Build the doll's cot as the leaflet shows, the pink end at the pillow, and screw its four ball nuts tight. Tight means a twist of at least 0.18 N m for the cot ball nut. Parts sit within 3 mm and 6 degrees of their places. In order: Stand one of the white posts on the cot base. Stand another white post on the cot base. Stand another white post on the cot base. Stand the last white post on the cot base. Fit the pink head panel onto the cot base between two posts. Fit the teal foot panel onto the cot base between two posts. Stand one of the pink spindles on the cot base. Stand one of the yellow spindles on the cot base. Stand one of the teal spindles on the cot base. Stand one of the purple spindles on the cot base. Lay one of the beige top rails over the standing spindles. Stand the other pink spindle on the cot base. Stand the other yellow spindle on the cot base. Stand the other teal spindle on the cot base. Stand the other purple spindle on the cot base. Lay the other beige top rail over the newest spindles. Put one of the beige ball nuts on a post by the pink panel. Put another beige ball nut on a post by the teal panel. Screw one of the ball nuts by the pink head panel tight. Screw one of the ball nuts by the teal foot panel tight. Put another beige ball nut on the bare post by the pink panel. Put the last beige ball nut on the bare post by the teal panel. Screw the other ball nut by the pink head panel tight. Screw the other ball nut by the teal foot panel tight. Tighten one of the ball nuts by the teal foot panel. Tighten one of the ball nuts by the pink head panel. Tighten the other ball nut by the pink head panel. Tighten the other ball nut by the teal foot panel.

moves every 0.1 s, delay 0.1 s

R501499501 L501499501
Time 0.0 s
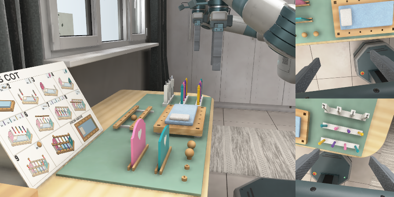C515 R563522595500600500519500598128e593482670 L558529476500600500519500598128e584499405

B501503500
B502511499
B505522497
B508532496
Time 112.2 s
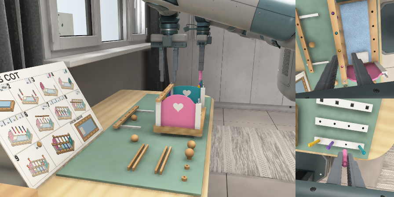C515 R569545593499600500525501597012e641495637 L520545501500600500597500475035e511472420

R488473433 L502497413e508503417
R485487422 L503497413e513505415
R484495416 L503498413e519507415
R484498414 L503498413e525509415
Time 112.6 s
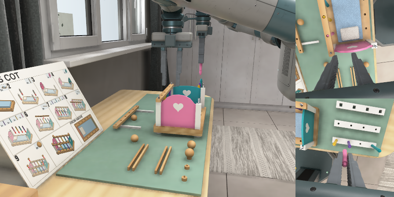C515 R564536573500600501525499597012e624486634 L521544474499600501597501475035e513472392

R484499414 L503498412e531511415
R484500413 L503498414e536514417
R485500413 L503498416e541516421
R484500413 L503499427e540515432
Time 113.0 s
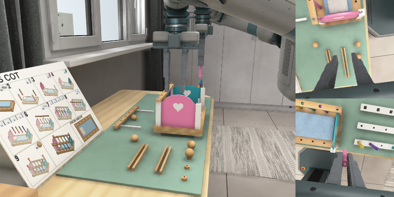C515 R559536546500600501525499597012e598477624 L521543447500600501597501475035e523475365

R484500413 L503498443
R484500414 L502498463
R484501414e435487427 L502499481
R484502415e442489424
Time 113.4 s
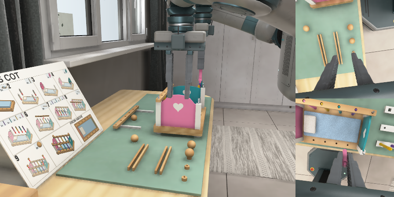C515 R554536518500600501525499597012e573470604 L522543429500600501597500475035e534479346

R484506416e448493423
R486517426e456503431
R489534442e464517446
R493550462e472530463
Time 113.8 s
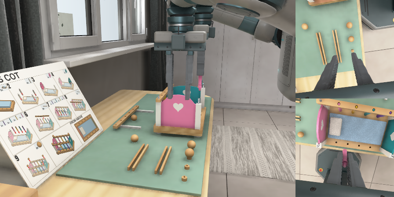C515 R549539493501600501525499597012e556467579 L522543428500600500597500475035e536479344

R496561480e479539480
R499560492
R501550498
R501533500
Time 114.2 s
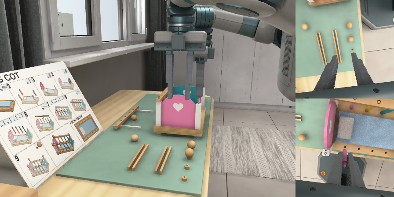C515 R547557486501600500525500597012e548477569 L522543428500600500597500475035e535479344

R501518500
L501499500
hold
hold
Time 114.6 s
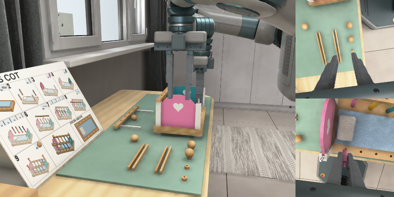C515 R547564485500600500525500597012e546483569 L522543428500600500597500475035e535479344

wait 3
R501499502 L502499502
hold
R502500502
hold
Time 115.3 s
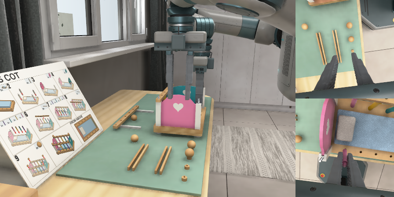C515 R547564486500600500525500597012e546483569 L522543428500600500597500475035e535479344

hold
R501499501
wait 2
R502503501
R503507501
R503510501
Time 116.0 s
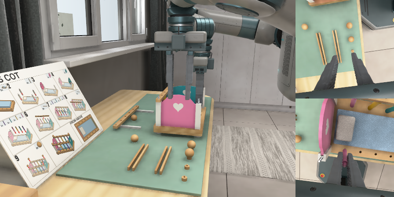C515 R547565486500600500525500597012e546483570 L522543428500600500597500475035e535479345

R502510501
R501510501
R501510501
hold
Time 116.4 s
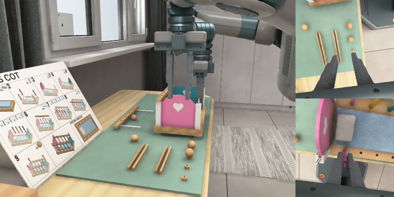C515 R548568486500600500525500597012e546486570 L522543428500600500597500475035e535479345

R501504501 L501499501
hold
hold
R501500500500500500518
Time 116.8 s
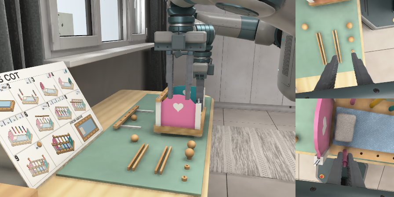C515 R548569486500600500525500597012e546487570 L522543428500600500597500475035e535479345

hold
hold
hold
R501497501
R501489501
